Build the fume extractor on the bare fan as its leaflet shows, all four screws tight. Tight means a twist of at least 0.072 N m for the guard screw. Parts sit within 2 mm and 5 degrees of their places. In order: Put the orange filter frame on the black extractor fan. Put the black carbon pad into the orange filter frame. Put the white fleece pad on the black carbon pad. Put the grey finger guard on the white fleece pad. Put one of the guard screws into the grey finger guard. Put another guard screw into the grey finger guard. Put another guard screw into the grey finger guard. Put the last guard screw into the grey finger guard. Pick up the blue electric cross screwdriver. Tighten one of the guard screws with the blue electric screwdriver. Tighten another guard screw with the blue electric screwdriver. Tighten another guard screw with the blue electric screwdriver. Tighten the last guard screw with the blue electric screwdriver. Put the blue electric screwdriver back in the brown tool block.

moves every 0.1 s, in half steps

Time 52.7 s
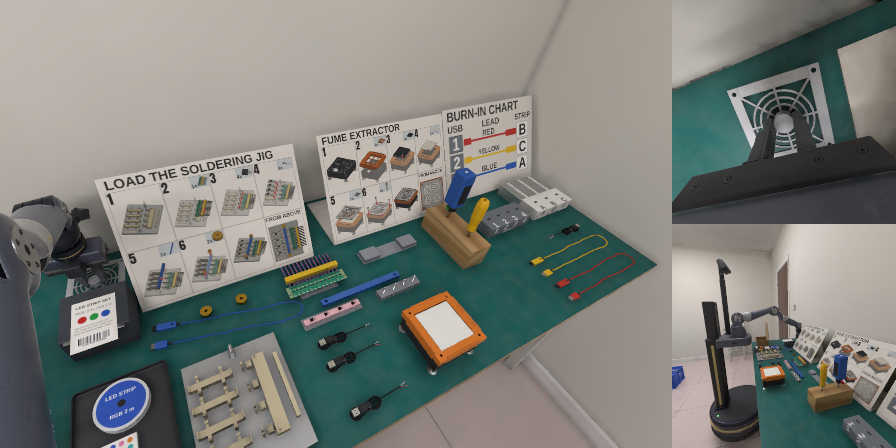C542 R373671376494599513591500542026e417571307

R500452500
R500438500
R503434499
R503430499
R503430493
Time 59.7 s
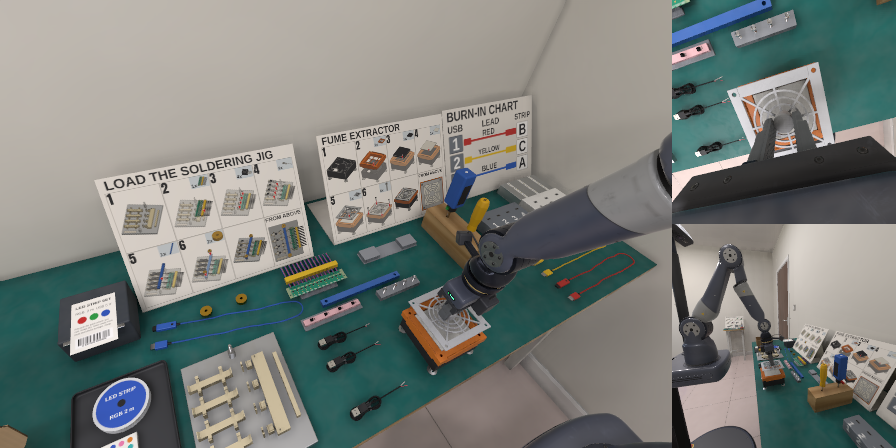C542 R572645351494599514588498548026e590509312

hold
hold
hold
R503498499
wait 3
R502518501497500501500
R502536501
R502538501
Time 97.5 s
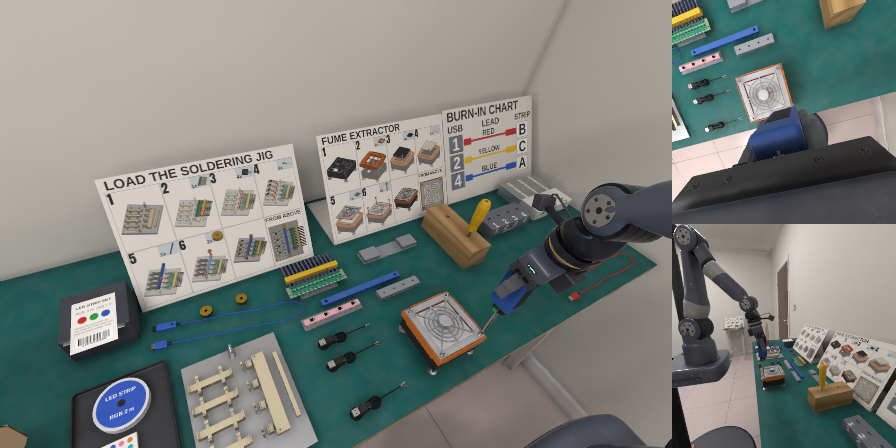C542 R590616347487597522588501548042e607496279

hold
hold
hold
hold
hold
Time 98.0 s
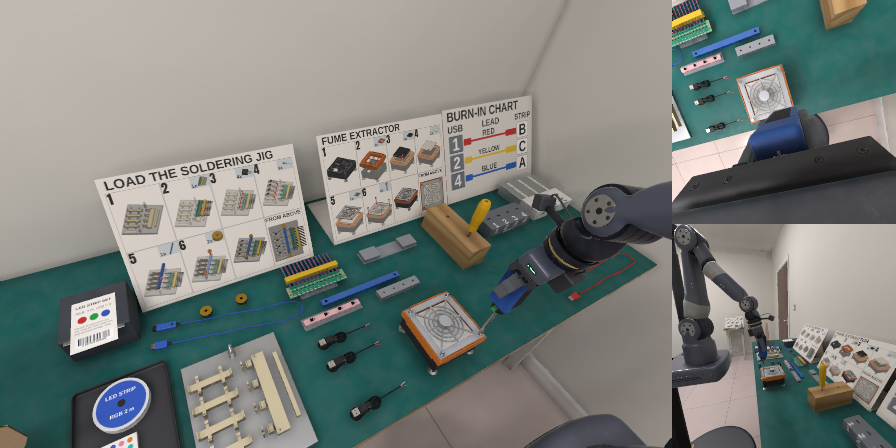C542 R590617347487597523588501548042e607496280

hold
hold
hold
hold
hold
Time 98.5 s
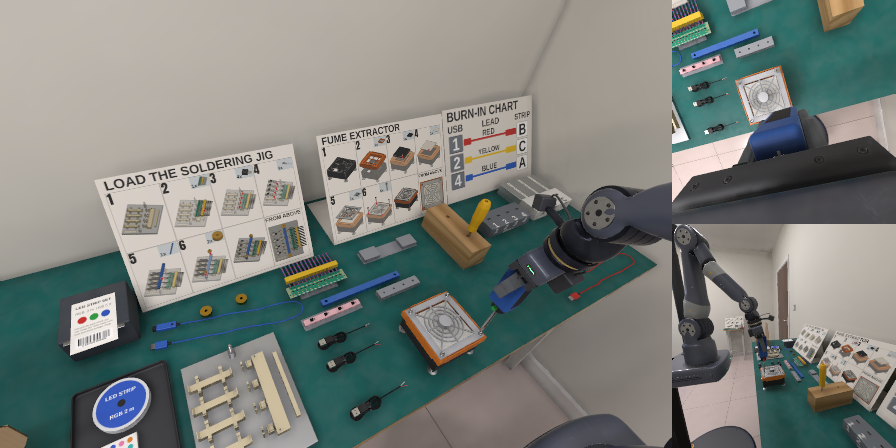C542 R590617347488597523588499547042e607496280

R499512497
hold
R499512504
hold
hold
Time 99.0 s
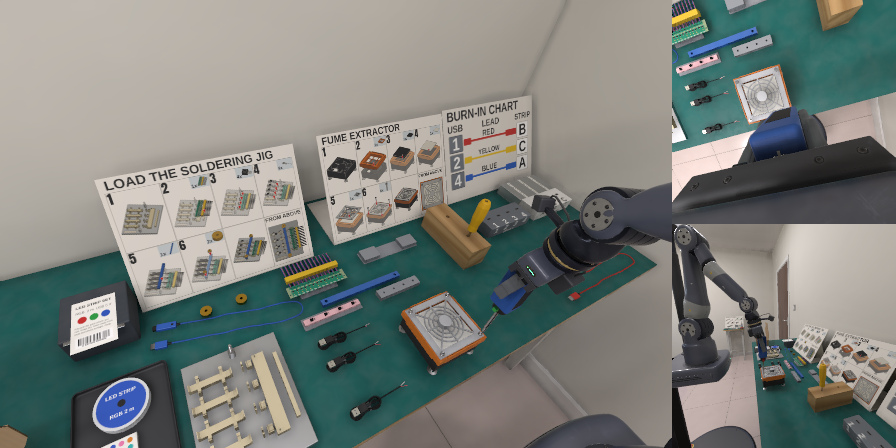C542 R590617347489597522588499548042e607496280

hold
R499512504
hold
hold
hold
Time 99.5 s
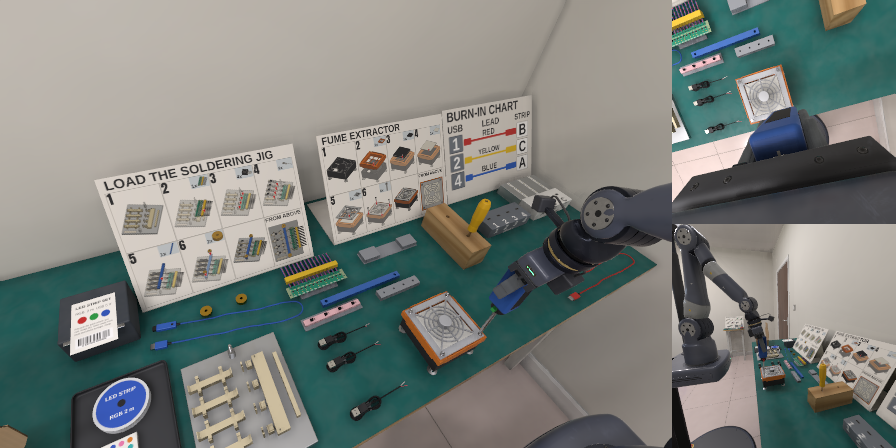C542 R590617347487597523588500548042e607496280

R500512500
hold
hold
R503514499
hold
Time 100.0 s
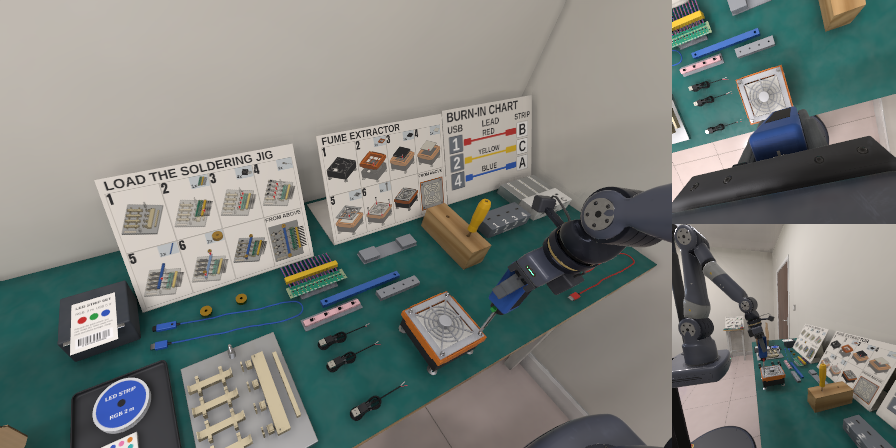C542 R590617347487596523588500548042e607496280

hold
hold
hold
hold
R502516501
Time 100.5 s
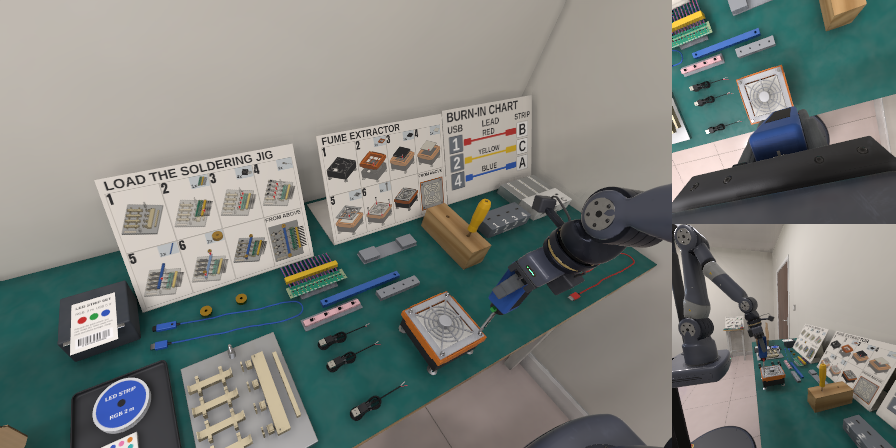C542 R590617347487596523588500548042e607496280

hold
hold
hold
hold
hold
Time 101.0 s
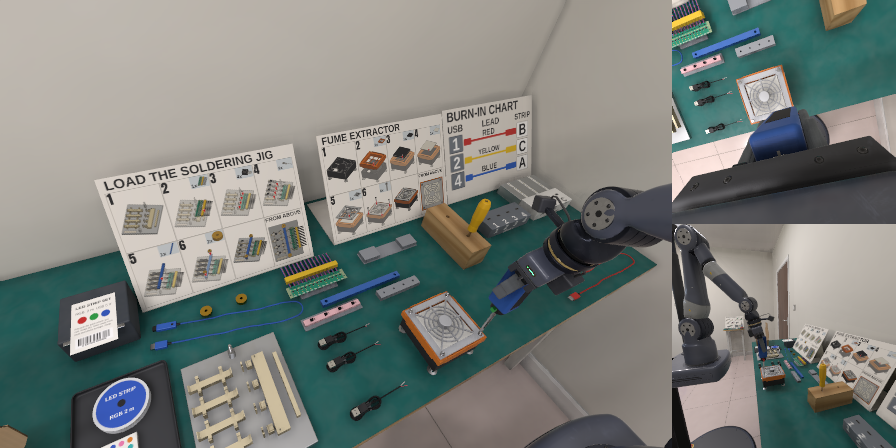C542 R590617347487596523588501548042e607496280

hold
hold
hold
hold
hold
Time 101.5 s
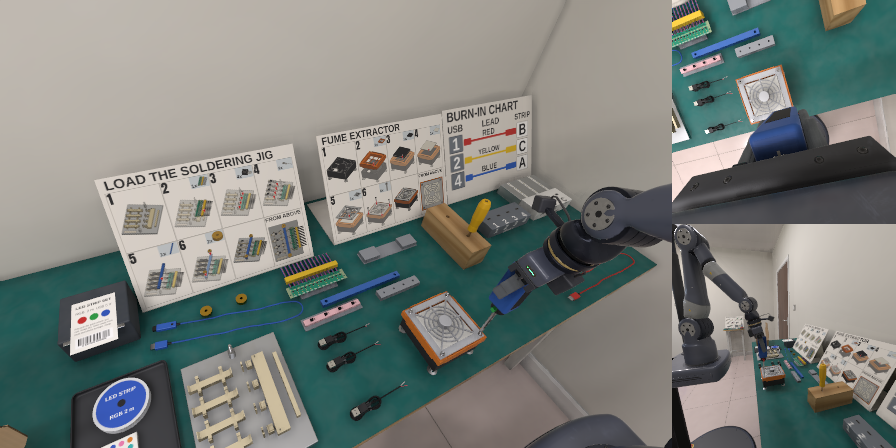C542 R590617347487596523588500548042e607496280

hold
hold
hold
hold
hold
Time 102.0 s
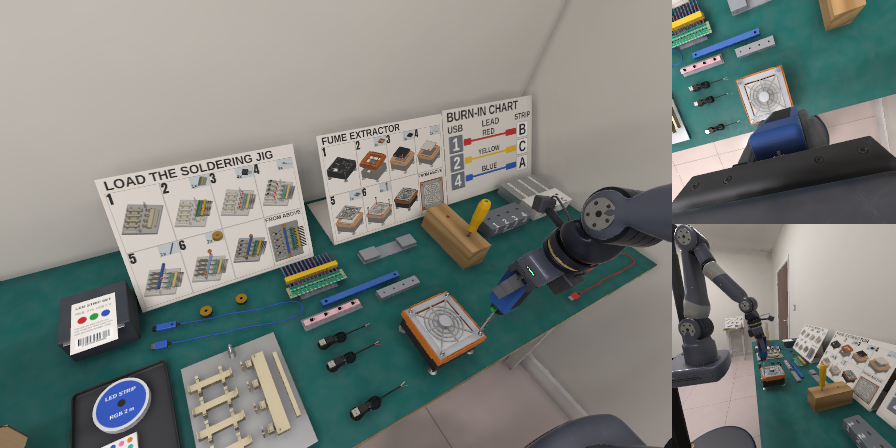C542 R590617347487596523588500548042e607496280

hold
hold
hold
hold
hold
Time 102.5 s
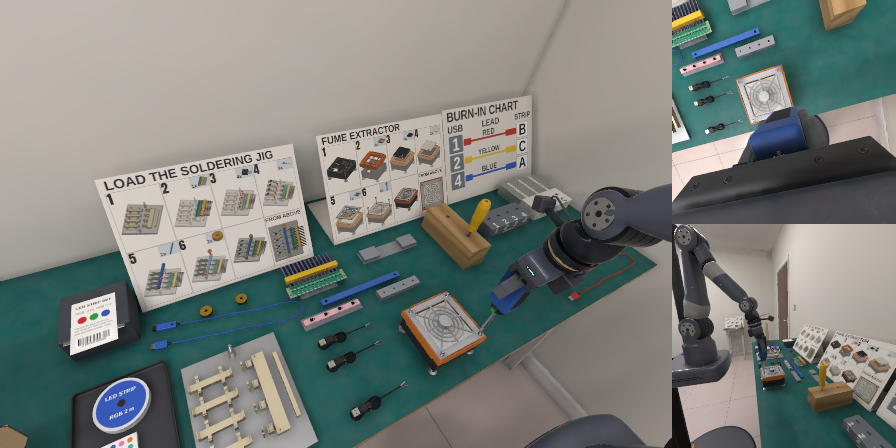C542 R590617347487596523588500548042e607496280

hold
hold
hold
hold
hold
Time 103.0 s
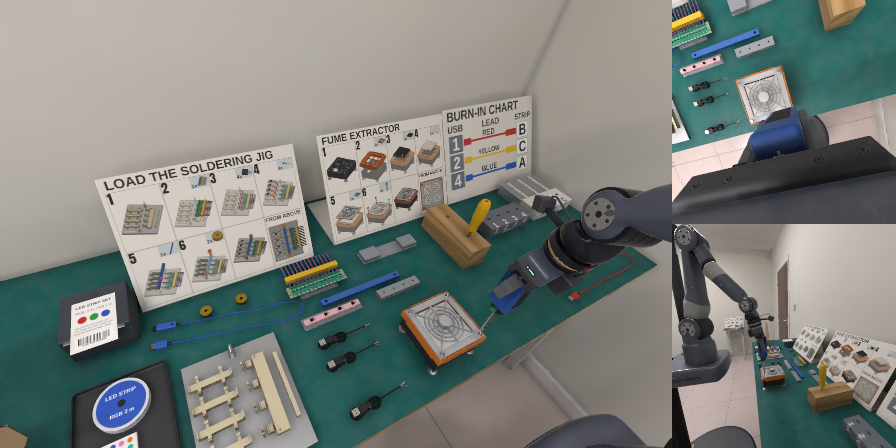C542 R590617347487596523588500548042e607496280

hold
hold
hold
hold
hold
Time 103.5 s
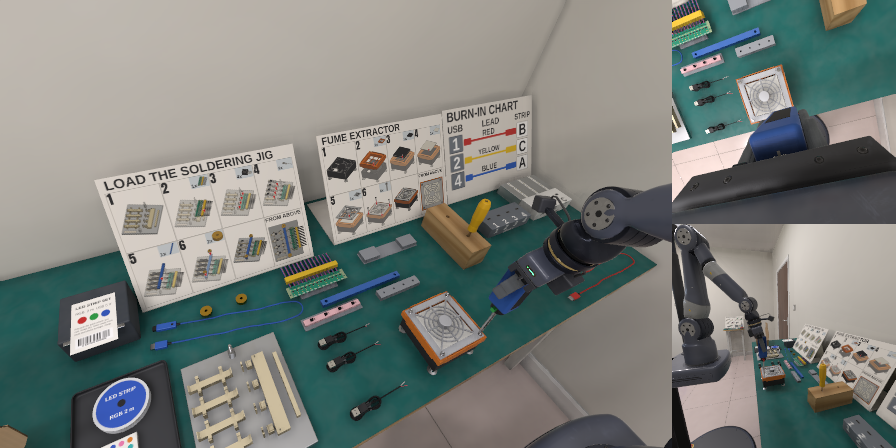C542 R590617347487596523588501548042e607496280

hold
hold
hold
hold
hold
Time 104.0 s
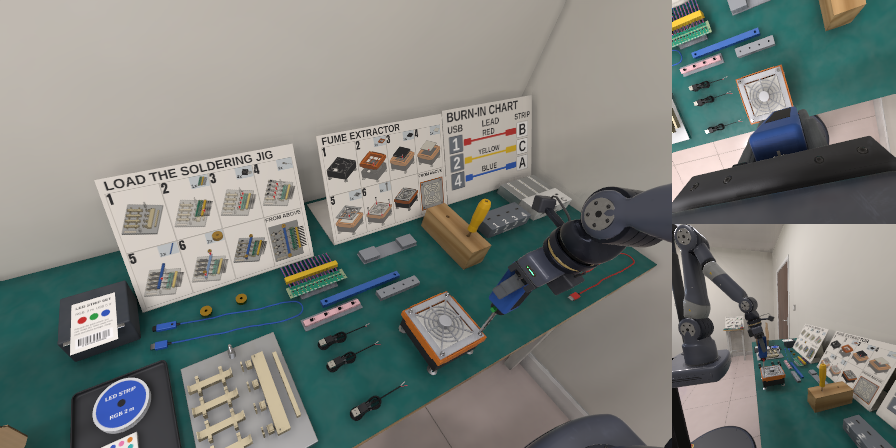C542 R590617347487596523588500548042e607496280

hold
hold
hold
hold
hold
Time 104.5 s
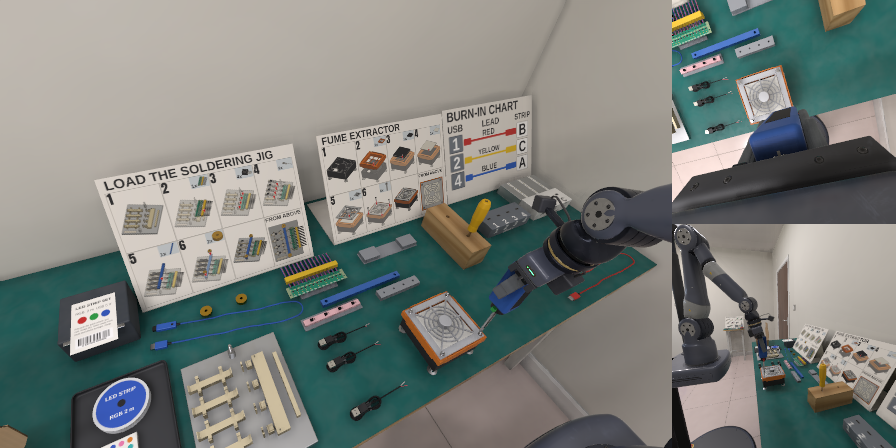C542 R590617347487596523588500548042e607496280

hold
hold
hold
hold
hold
